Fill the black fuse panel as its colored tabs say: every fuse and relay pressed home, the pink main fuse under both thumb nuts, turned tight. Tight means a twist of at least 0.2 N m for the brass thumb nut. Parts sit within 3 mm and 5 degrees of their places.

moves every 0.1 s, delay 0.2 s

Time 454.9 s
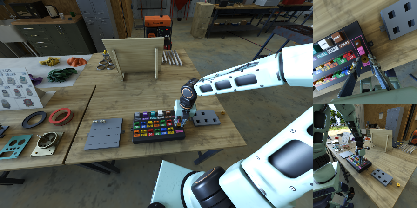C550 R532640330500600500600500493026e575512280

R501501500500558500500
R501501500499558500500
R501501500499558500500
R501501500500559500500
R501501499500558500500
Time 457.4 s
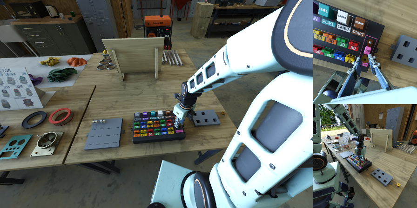C550 R532640330500600500584500554026e537502275

hold
hold
R500500500500500500500
hold
hold
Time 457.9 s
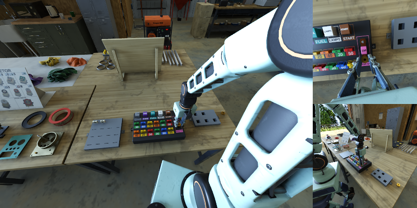C550 R532640330500600500597500525026e536502275

hold
R500500500500499500510
R500500500500500500508
R500500500500500500500
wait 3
R500500500500498500500
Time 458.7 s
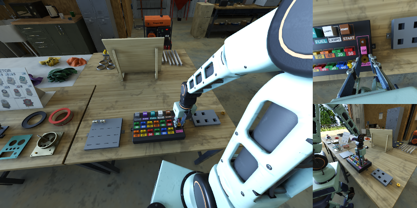C550 R532640330500600501597500525034e536502275

R500500500500479500500
R500500500499456499500
R501500500500445499500
R500500500500441500500
R500499500500440500500
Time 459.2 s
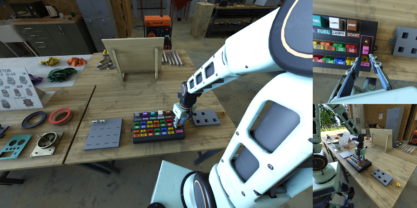C550 R532640330500600500584500554034e537502275

R500499500500441500500
R500499500500442500500
R500500500500441499500
R500500500500441499500
R500500500500441500500
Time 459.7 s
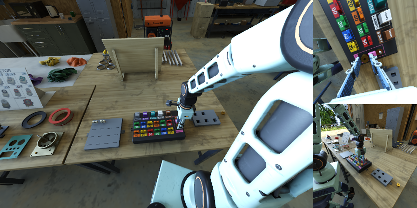C550 R532640330500600500489500599034e540502275

R500500500499442500500
R500500500500442499500
R500500500500441499500
R500500499500441500500e511501501
R500500500500442500500
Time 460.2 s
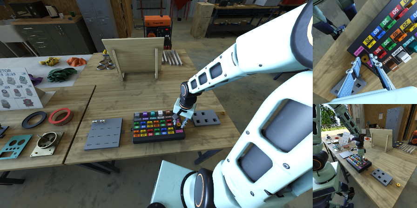C550 R532640330500600500406500533034e543502275

R501500500500442500500
R500500500500441499500
R500500500500441499500
R500500500500441500500
R500500500500441500500
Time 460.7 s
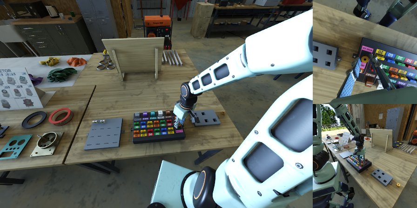C550 R532640330500600500421500439034e548503275

R500500500500441499500e517504502
R500500500500441499500
R500500500500442500500
R500500500500442500500
R500500500500441500500
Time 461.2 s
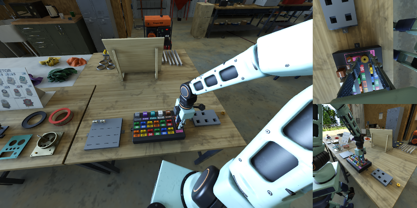C550 R532640329501600500532500405034e556505276

R500500500500442500500
R500500500500442500500
R500500500500442499500
R500500500500442499500
R500500500500443500500
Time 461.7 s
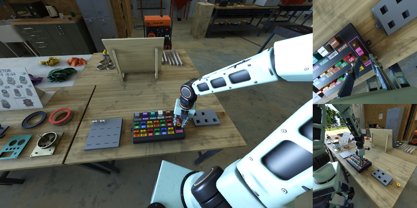C550 R532640329500600500597500475034e569509278

R500500500500461500500
R500501500500486500500
hold
R500500500500500500500
hold
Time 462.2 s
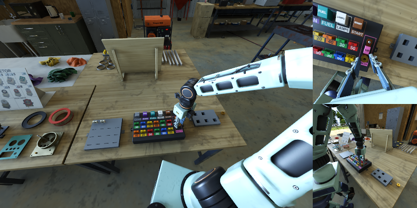C550 R532640330501600500579500561034e581516281

R500500500500500500487
hold
hold
hold
R500500500500502500500
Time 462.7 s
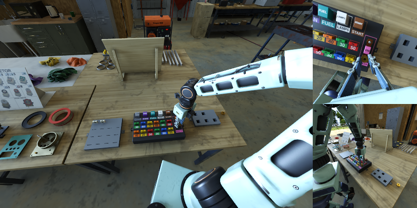C550 R532640329500600500579500561025e581516281

R500500500500520500500
R500500500500544500500
R500500500500556500500
R500500500500558500500
R500500500500559500500
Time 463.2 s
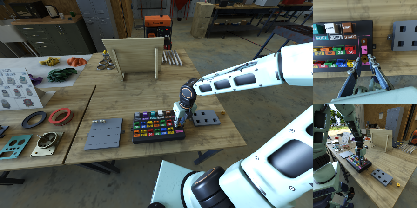C550 R532640330500600500598500522025e576513280

R500500500500558500500
R501500500500559500500
R501500500500558500500
R501500500500559500500
R501500500500559500500
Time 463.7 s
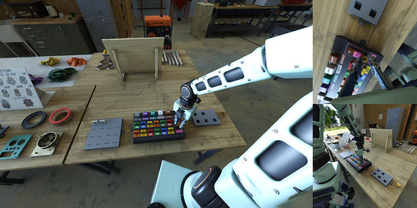C550 R532640330500600500563500422024e561506277

R501500500500558500500
R501500500500559500500
R501500500500559500500
R501500500500559500500
R501500500500558500500
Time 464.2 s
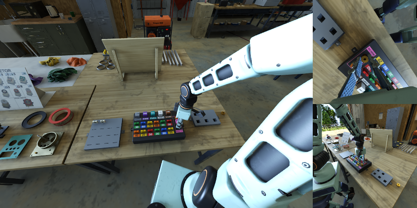C550 R532640330500600500458500409024e551503276

R501500500500559501500
R501500500500559501500
R501500500499558500500
R501500500499558500500
R501500500500558501500
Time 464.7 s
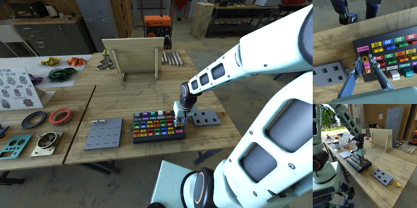C550 R532640330500600500400500498024e545502275

R501500499500558500500
R501500500500559500500
R501500500500558500500
R501500500500560500500
R501500500500559500500e497500499
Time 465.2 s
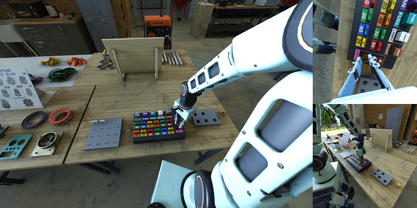C550 R532640330500600500454500589024e541502275

R501500500500558500500
R501500500500558500500
R501500500500559500500
R501500500500558500500
R501500500500558500500
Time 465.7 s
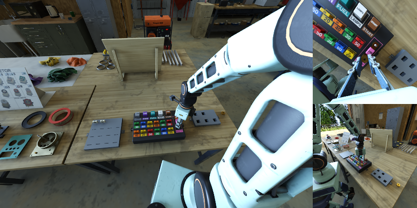C550 R532640330500600500559500581024e538502275

R501500500500539500500
R501500500500515500500
hold
hold
R501500500500499500510
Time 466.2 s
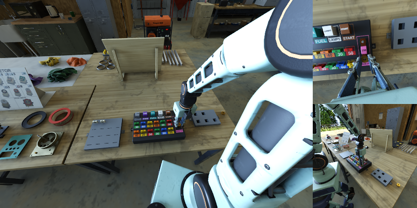C550 R532640330500600500597500525024e536502275

hold
hold
hold
R499500500500490500500
R500500500500468500500
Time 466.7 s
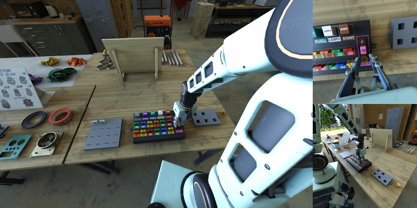C550 R532640330500600500597500525035e536502275

R500500500500449500500
R500500500500442499500
R500500500500441499500
R500500500500441500500
R500500500500440500500
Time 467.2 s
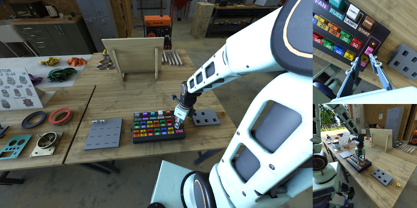C550 R532640330501600500552500585035e537502275

R500499500500440500500
R500499499500441500500
R500500500500441500500e510500501
R500500500500441499500
R500500500500440499500
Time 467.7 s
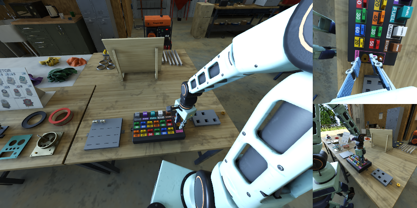C550 R532640329500600500446500584035e540502274

R499500500500440500500
R500500500499440500500
R501500500500442499500
R500500500500441499500
R500500500500441500500
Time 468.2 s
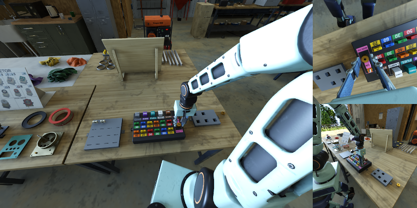C550 R532640330500600500401500487035e545502275

R500500500500441500500
R500500500500441500500
R500500500500440499500e515503502
R500500500500440499500
R500500500500441500500
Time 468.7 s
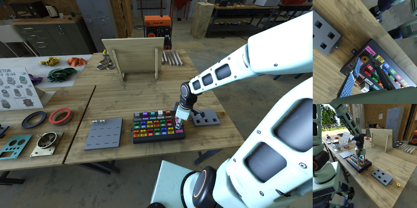C550 R532640329500600500458500409034e549503276

R500500500500442500500
R500500500500441500500
R500500500500442500500
R500500500500441499500
R500500500500441500500
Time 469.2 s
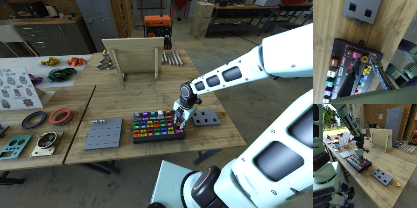C550 R532640329500600500572500431035e559505277

R500500500500441500500
R500500501501450500500
R500500500500474500500
R500500499500493500500
hold
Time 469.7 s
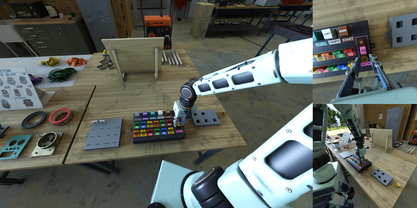C550 R532640330500600500598500519035e572511279

hold
R500500500500500500486
hold
hold
hold
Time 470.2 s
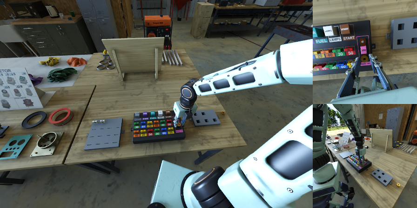C550 R532640330500600500597500526030e573511279

R500500500500510500500
R500501500500533500500
R500501500499551500500
R500501500499558500500
R501501500500559500500
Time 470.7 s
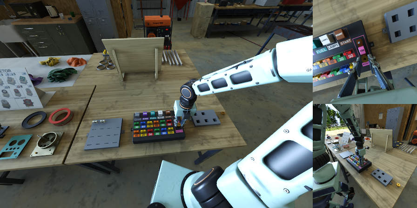C550 R532640330500600500600500503024e570509278

R501501500500559500500
R501501500500558500500
R501501500500559500500
R501501500500560500500
R501501500500559500500
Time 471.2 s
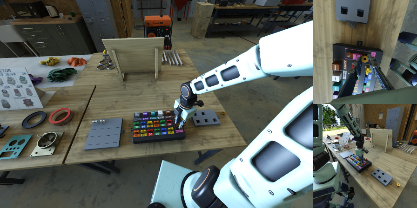C550 R532640330500600500548500412024e557505276

R501501500500560500500
R501501500499559500500
R501501500499560500500
R501501500500560500500
R501501500500559500500
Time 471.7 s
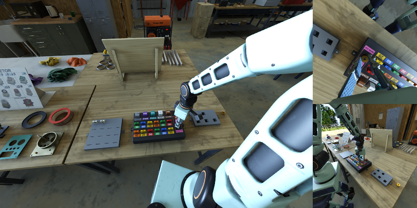C550 R532640330500600500433500426024e548503275

R501501500500559500500
R501501500500560500500
R501501500500559500500
R501501500500559501500e497500500
R501501500500559501500
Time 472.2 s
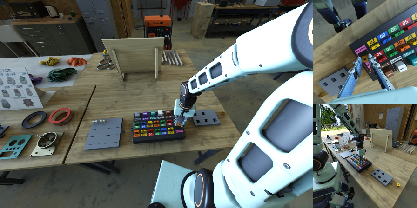C550 R532640330500600500402500517024e543502275

R501501500500560500500
R501501500500559500500
R501501500500560500500
R501501500500559500500
R501501500500558500500
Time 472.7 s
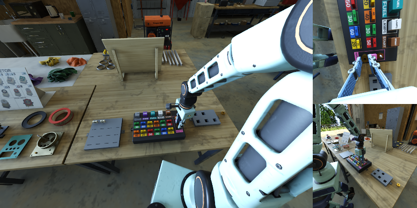C550 R532640330500600500485500599024e540502275

R501501500500559500500
R501501500500559500500
R501501500500560500500
R501501500500550500500
R501501500500527500500
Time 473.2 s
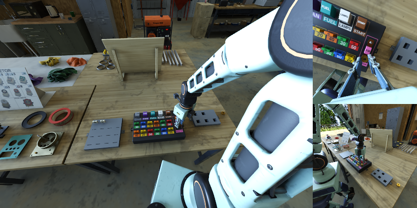C550 R532640330500600500582500557024e537502275

hold
hold
R500500500500500500500
hold
hold
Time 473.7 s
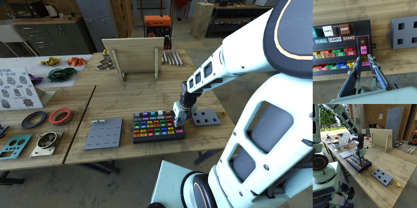C550 R532640330500600500597500525024e535502275

hold
R500500500500499500510
hold
R500500500500500500500
hold
hold
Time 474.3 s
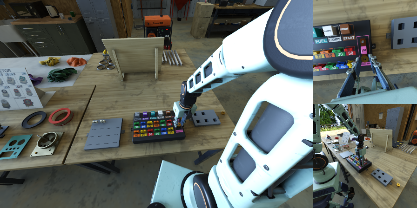C550 R532640330500600500597500525035e535502275

R500500500500484500500
R501500500500460500500
R501500500500445500500
R500500500500440499500
R500500500500441499500
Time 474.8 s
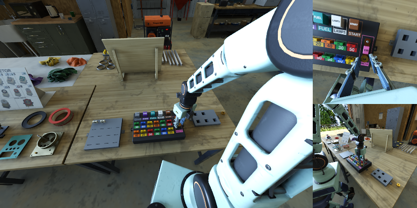C550 R532640330500600500580500560034e536502275

R500500500500440500500
R500500500500441500500
R500500500500442500500
R500500500500441499500
R500500500500440499500
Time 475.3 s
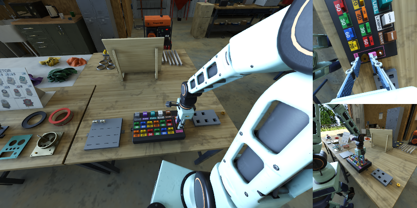C550 R532640330500600500492500600034e538502275

R499500500499441500500
R500500500499441500500
R500500500500441500500
R500500500500441500500
R500500500500441499500
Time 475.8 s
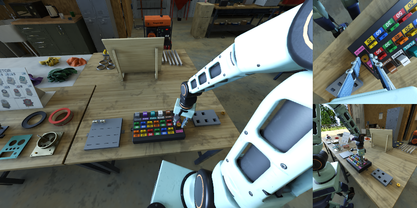C550 R532640330500600500406500535034e542502275

R500500500500441499500
R500500499500440500500
R500500500500441500500e513501501
R500500500500442500500
R500500500500440500500
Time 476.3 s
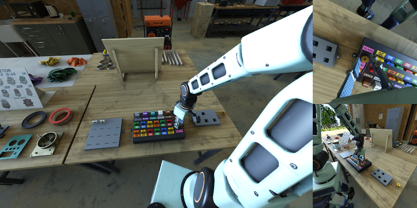C550 R532640330500600500435500424034e545502275

R500500500500441499500
R500500500500440499500
R500500500500441500500
R500500500500441500500
R500500500500441500500
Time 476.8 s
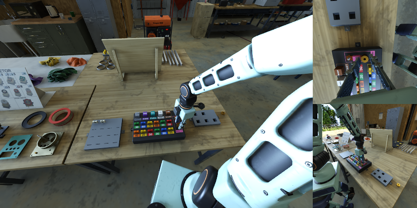C550 R532640329501600500542500409034e552504276

R500500501500441500500
R500500500500441500500
R500500500500441500500
R500500500501456500500
R500500500501480500500
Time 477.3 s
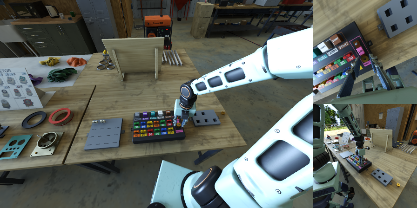C550 R532640329500600500600500497034e563507277

R500500500
hold
R500500500499501500466
hold
hold
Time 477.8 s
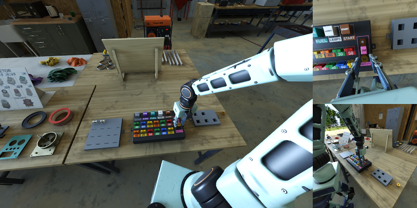C550 R532640330500600501597500526034e568508278

hold
hold
hold
hold
R500500500500515500500
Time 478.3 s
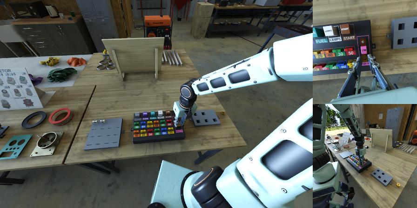C550 R532640330500600500597500526024e568509278

R500500500500538500500
R500500500500553500500
R500500500500557500500
R500500500500558500500
R501500500500556500500
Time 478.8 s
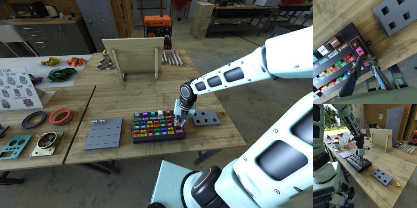C550 R532640330500600500594500467024e562506277

R501500500500558500500
R501500500500557500500
R501500500500556500500
R501501500500556500500
R501501500501557500500
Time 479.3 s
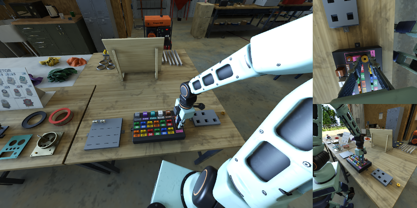C550 R532640330500600500525500403024e551503276

R501501500501558500500
R501501500501557500500
R501501500500558500500
R501501500500557500500
R501501500500557500500
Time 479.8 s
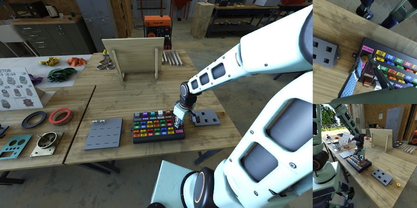C550 R532640330500600500420500440024e545502276

R501501500501557501500
R501501500501557501500
R501501500500557500500
R501501500500556501500
R501501500500557501500
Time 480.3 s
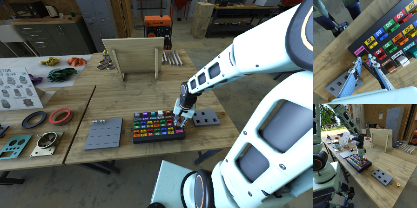C550 R532640330500600500410500543024e541502275

R501501500500558501500
R501501500500557500500
R501501500500556500500e498500500
R501501500500552500500
R501501500500544500500
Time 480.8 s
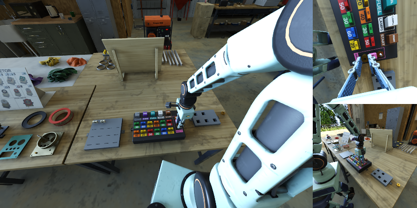C550 R532640330500600500495500600024e538502275

R501501500500534500500
R501501500500523500500
R501501500500515500500
R501501500500509500500
R501501500500506500500
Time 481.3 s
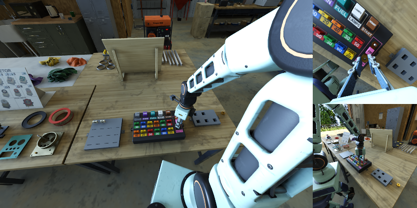C550 R532640330500600500555500583024e537502275

R500500500500500500500
hold
hold
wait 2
R500500500500508500500
R500500500500516500500
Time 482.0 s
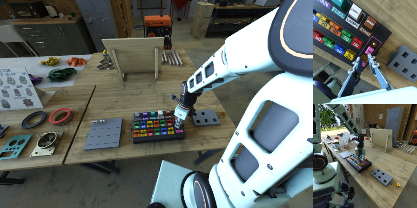C550 R532640330500600500558500581024e536502275

R500500500500518500500
R500500500500514500500
R500500500500509500500
hold
hold
